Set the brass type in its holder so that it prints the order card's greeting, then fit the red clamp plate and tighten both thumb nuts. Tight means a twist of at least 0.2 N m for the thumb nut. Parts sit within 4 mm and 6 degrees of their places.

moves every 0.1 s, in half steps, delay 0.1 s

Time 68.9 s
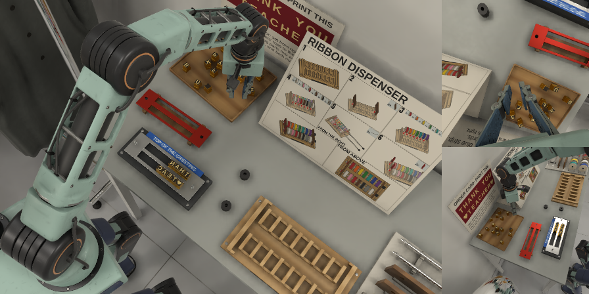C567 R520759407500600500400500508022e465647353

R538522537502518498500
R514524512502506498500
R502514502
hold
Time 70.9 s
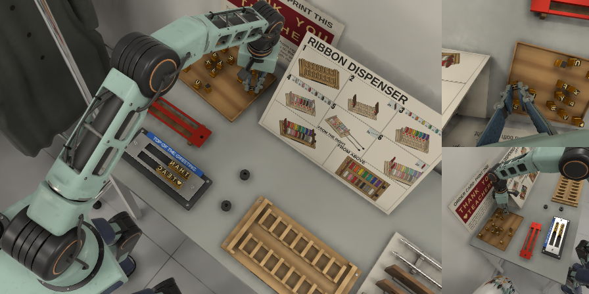C567 R529768416501600501403500523014e471662360

R472434475500486500500
R447450453500474500500
R424480431498462500500
R414496421498456500500
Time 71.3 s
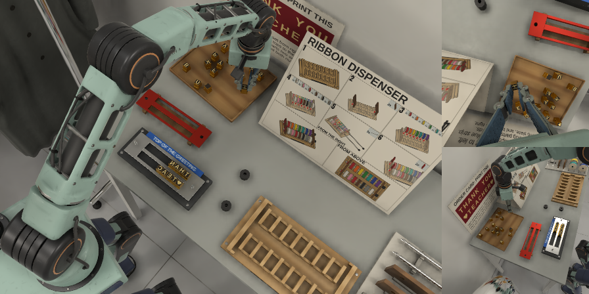C567 R520757408501600501400501509014e466649354

R410496420498454502500
R408498418498454502500e456436446
R410498418498456502500
R410498418498456502500
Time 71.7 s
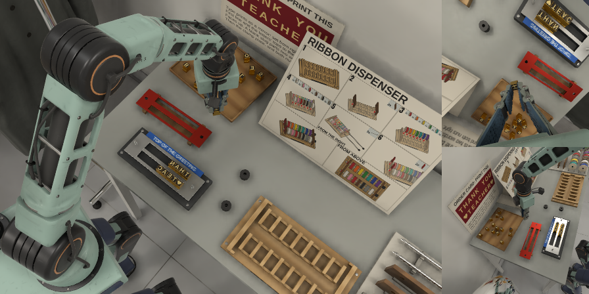C567 R501757391501600502403502475014e456632341

R410498418498454502500
R412498418498454502500
R412500418498456502500
R414500421498458500500
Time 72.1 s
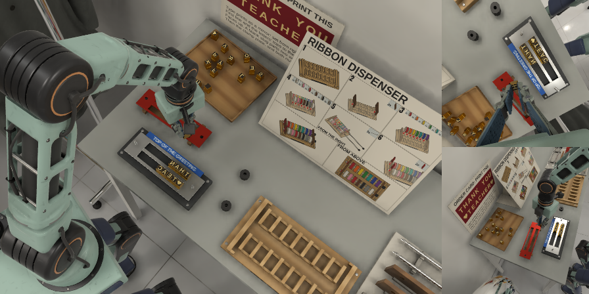C567 R481756373501600502418502443014e447621327

R419504426498458500500
R435520439498466502500
R456534458498478502500
R477536480498490502500
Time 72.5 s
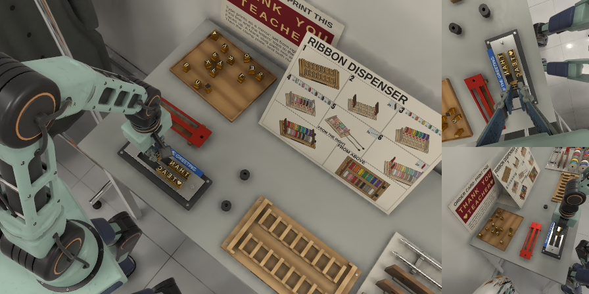C567 R465759359501600501436502423014e440615317

R491526494
R500514500
hold
hold
